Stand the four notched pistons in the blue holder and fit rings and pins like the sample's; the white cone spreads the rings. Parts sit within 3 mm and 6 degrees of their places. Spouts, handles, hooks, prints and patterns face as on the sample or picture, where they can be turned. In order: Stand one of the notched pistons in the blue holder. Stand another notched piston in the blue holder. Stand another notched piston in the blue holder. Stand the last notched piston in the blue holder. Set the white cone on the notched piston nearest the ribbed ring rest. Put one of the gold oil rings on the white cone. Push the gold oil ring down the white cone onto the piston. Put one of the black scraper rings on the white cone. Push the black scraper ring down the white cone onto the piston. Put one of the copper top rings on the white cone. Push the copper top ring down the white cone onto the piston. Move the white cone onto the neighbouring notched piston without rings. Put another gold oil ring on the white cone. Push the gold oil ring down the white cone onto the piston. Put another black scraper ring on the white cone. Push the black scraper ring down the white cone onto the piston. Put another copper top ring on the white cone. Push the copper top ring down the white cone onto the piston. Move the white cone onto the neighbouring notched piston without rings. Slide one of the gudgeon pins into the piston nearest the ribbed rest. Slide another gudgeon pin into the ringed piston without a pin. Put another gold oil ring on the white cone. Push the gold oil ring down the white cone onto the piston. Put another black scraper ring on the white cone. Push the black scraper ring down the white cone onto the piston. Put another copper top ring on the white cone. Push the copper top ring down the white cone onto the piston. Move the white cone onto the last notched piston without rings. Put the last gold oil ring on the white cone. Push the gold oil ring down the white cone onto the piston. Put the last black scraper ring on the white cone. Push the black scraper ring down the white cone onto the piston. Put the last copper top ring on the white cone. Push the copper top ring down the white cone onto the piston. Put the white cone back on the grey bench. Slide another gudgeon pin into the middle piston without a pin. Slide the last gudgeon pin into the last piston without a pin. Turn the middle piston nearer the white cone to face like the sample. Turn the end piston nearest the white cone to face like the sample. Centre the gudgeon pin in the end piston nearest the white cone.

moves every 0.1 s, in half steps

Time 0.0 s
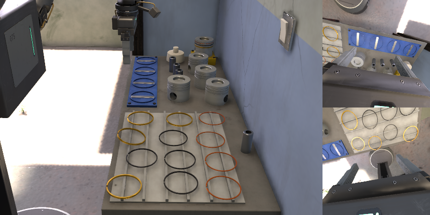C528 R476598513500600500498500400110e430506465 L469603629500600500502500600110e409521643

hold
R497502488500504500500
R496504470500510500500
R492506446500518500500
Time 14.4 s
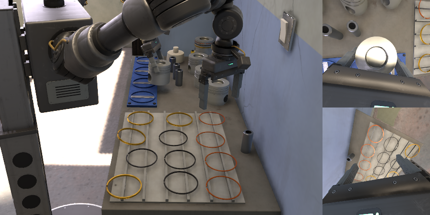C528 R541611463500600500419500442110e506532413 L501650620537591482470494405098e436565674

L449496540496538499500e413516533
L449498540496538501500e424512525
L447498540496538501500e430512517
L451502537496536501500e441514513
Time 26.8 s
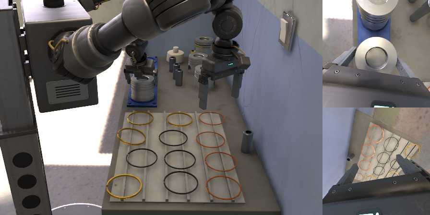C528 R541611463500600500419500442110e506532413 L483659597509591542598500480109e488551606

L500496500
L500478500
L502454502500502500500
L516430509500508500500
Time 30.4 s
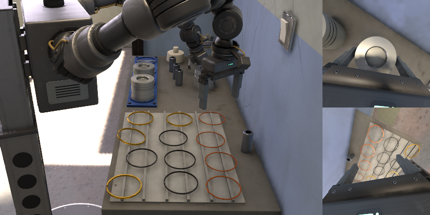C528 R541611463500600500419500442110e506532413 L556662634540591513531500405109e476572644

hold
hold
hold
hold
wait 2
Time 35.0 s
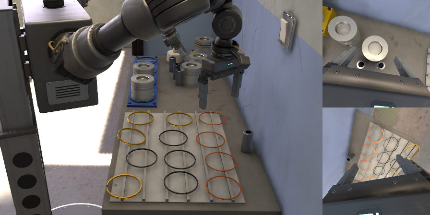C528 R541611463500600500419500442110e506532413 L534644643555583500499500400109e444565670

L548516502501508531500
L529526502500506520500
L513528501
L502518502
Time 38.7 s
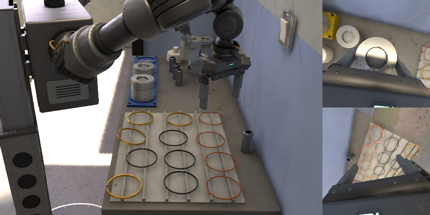C528 R541611463500600500419500442110e506532413 L539630645542591498497500400098e449553663

L416472539496484499500
L407508545496484499500
L409528544494484499500
L411538542494484501500
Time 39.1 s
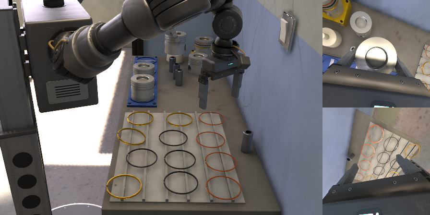C528 R541611463500600500419500442110e506532413 L521627653543590500508497400098e432555673

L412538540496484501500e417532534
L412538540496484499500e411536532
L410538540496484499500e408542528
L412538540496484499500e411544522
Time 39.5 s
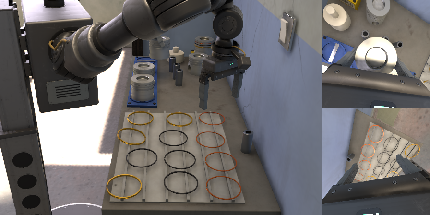C528 R541611463500600500419500442110e506532413 L500637663543590502521492403098e413563680

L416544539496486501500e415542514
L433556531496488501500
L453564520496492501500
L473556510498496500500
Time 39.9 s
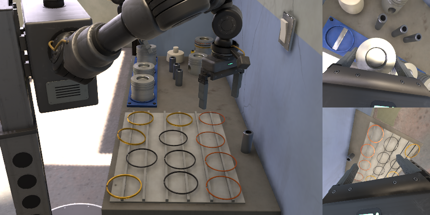C528 R541611463500600500419500442110e506532413 L486649669543590503529490405098e398572682

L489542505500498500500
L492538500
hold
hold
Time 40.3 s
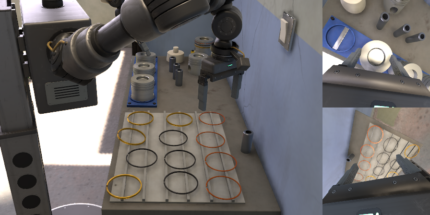C528 R540611462500600500419501442110e506532413 L486650669546589506530492405082e397574682

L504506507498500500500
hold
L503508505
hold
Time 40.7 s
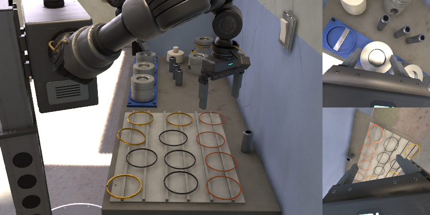C528 R541611463500600500419500442110e506532413 L486650671546588506530491405082e396574682

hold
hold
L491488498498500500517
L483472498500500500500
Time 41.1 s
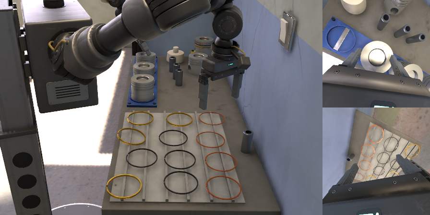C528 R541611463500600500419500442110e506532413 L485649670546589506530491405082e396575682

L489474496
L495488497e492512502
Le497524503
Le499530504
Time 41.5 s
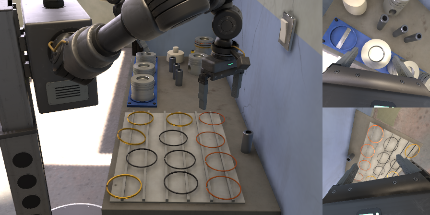C528 R541611463500600500419500442110e506532413 L484646670546588507530491405099e394577682

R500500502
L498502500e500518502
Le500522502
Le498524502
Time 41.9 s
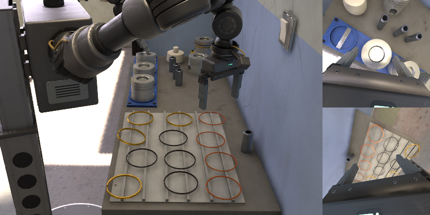C528 R541611463500600500419500442110e506532413 L484646670546589507530492405099e394581682

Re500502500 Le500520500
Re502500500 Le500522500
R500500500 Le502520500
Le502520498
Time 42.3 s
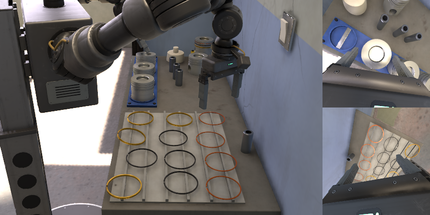C528 R541611463500600500419500442110e506532413 L484646670546588506530491405099e394586682

Re502500500 Le502522500
L496498499502500498510e493522497
L474494491505500487500
L450486484511502475500
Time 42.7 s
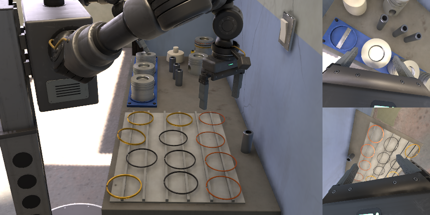C528 R541611463500600500419500442110e507532412 L482646669549587508529492405108e390589682

L434484478516502468500
L429486475517502466500e365438464
L433488474515504466500e371438452
L438490477513504466500e388442447
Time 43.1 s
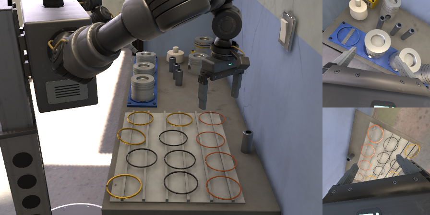C528 R541611463500600500419500442110e506533412 L468643664568572516526497404109e364577674

L452490486511500473500e419456456
L464494496508500482500e463456473
L481498498504502489500e489464488
L494500501501500496500e503480497
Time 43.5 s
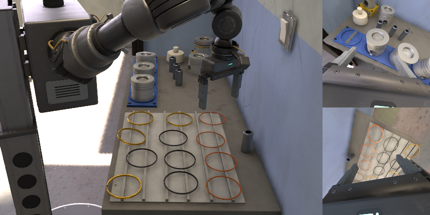C528 R541611463500600500419500442110e507532412 L460642662577561520526500403109e353568668

Le502500500
hold
hold
hold
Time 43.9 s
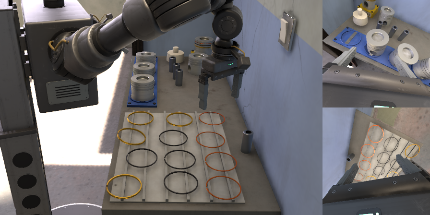C528 R541611463500600500419500442110e506533412 L460642662578560521526500403109e354568668

hold
L514502499498500509500
L529506502494502518500
L543510509489502525500
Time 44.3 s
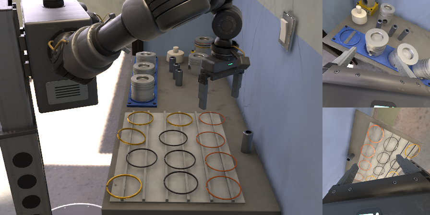C528 R541611463500600500419500442110e506533412 L463642662574564519525499403109e357569670

L552510515486500532500
L555508517485500536500
L555510519485500536500
L557512518487500534500
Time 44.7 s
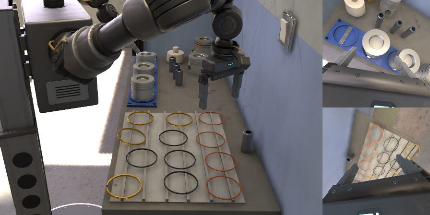C528 R541611463500600500419500442110e506533412 L474644666557581510525494403109e377585679

L563514515490500529500e632572516
L555514510494500520500e604532508
L542512507e560506503
L521508504
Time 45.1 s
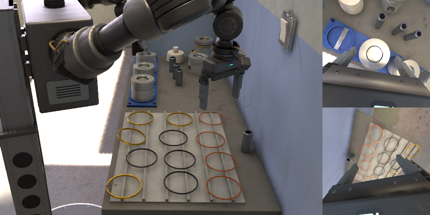C528 R541612463500600500419500442110e506533412 L486647668545589505526492404109e398595682

hold
L500502500500500500500
hold
hold
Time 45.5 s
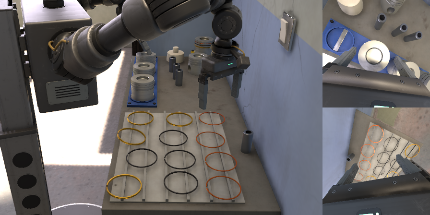C528 R541611463500600500419500442110e506533412 L486648669545589505526492404109e399595682

L500512500
L500526502e496498499
L498538502e490496500
L500542500e492504500
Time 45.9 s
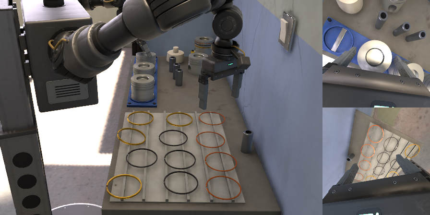C528 R541611463500600500419500442110e507532412 L487652669545589505526492404109e398594682

L500538498
L500528498
L500514498
L498506498
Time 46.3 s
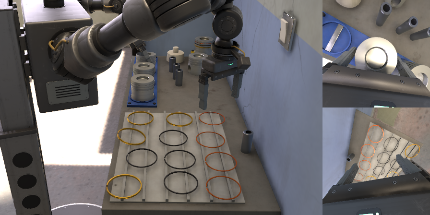C528 R541611463500600500419500442110e506533412 L487659669545589505526492404109e398596682

hold
L500498500500500500473
hold
hold
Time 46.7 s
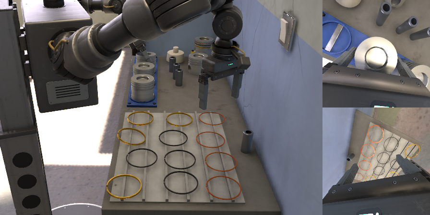C528 R541611463500600500419500442110e506533412 L486659668545589505526492404109e397596682

L500500500
hold
hold
L498492502500502500500
L497484503498504498500
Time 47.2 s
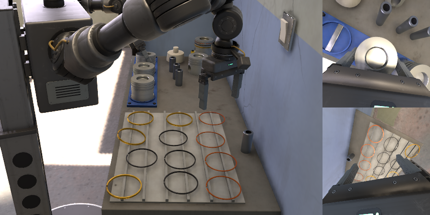C528 R541611463500600500419500442110e506533412 L486659669545589505526492404099e397596682

L495484505497504495500
L493490506497506495500
L493494504
L497494503500502498500
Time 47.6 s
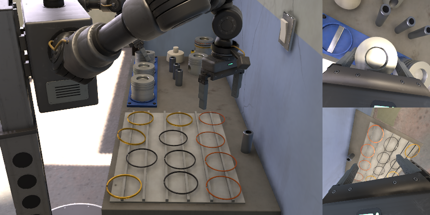C528 R541611463500600500419500442110e506533412 L485657670547588501522490403099e394595682

hold
hold
L500500498
L498504498
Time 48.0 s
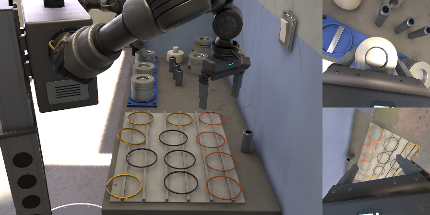C528 R541611463500600500419500442110e506533412 L485657670547588501522490403099e393595682

L498504500
L497500505
L499496504502500500500
L498494502504500501500
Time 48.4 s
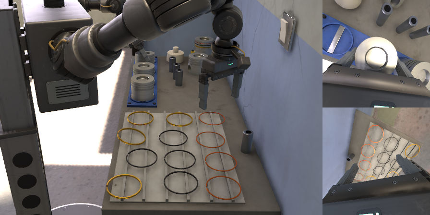C528 R541611463500600500419500442110e506533412 L485658671547588501522490403099e393595681

L499500496509500502500
L500506492513500501500
L500508490513500501500
L500504492509500502500
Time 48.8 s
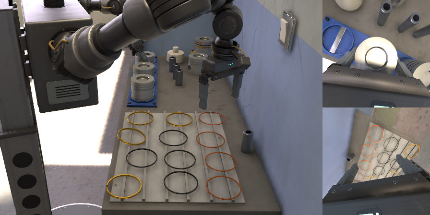C528 R541611463500600500419500442110e506533412 L485660670546588510522500402099e395596681

L501502494
hold
hold
L500504498498500500511
hold
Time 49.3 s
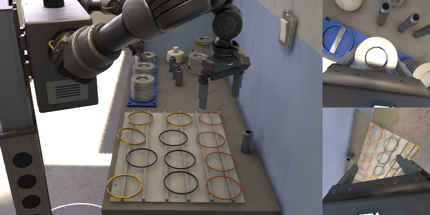C528 R541611463500600500419500442110e507533412 L485660669546588511522500402099e397597681

hold
hold
hold
hold
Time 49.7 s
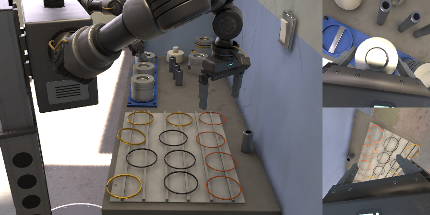C528 R541611463500600500419500442110e506533412 L485660669546588510522500402110e397597681

L498488500
L500470502
L511444502
L525422501502502498500e526468505
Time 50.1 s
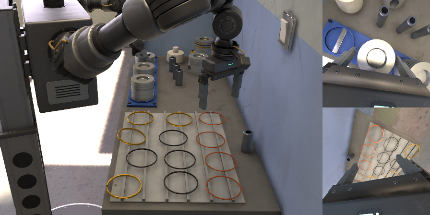C528 R541611463500600500419500442110e506533412 L486654669546588510522500402110e398595682

L548418502501504496500e546462502
L573430505501506496500e564464500
L594452508501508494500e575468496
L605474510500508492500e574478494
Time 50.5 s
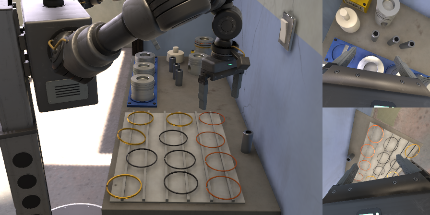C528 R541611463500600500419500442110e507532412 L497640670549587509518500402110e410588682

Re496500501 L608488509500508492500e579496489
L611494511502508491500e581506484
L612494508502508491500e583508478
L611498511502506491500e584510473
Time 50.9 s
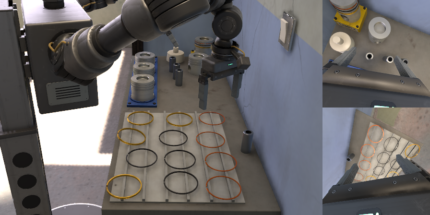C528 R541611463500600500419500442110e506532413 L520638673554584506512499401110e427587679

L612500508502506489500e583506470
L610504509502508489500e581510466
L600518509502508491500
L577546508501506494500
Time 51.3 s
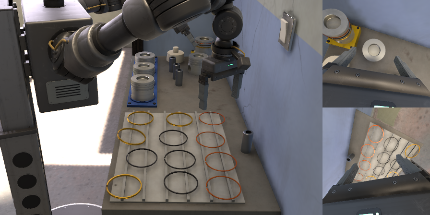C528 R541612463500600500419500442110e506532413 L544637675559581503506499400110e445589672

L552560505
L523556503501500496500
L506538501502500498500
hold
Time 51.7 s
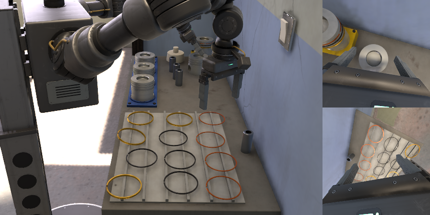C528 R541611463500600500419500442110e506532413 L553649676561579503504500400110e450594668

hold
hold
hold
L498518502
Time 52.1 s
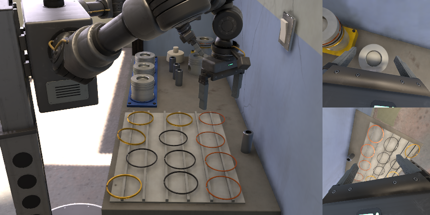C528 R541611463500600500419500442110e506532413 L553649676561579503504500400110e450594668

L498534502
L498546500
L500546500
L500542500
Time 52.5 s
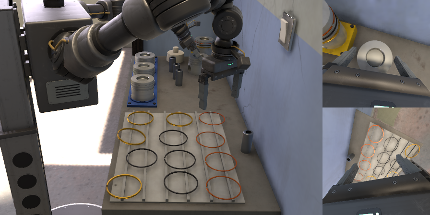C528 R541611463500600500419500442110e506532413 L553657676561579503504500400110e450599668

L500532500
L500518500
hold
hold
L500498500500500500473
